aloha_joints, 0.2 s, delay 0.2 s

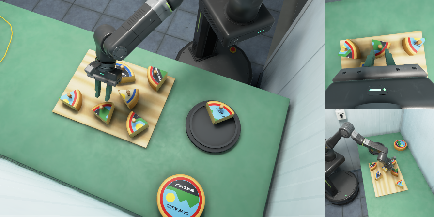R joints 73 57 51 21 44 -39, 276 -733 949, 38 -39 -84, -71 -70 0, 29. Torso joints 461. Camera 744 -684 1826, -35 14 -92, 38 92 0
[1.279, 0.995, 0.883, 0.374, 0.776, -0.689, 0.26, 0.461]

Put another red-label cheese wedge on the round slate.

[1.260, 1.097, 0.803, 0.370, 0.750, -0.677, 0.22, 0.461]
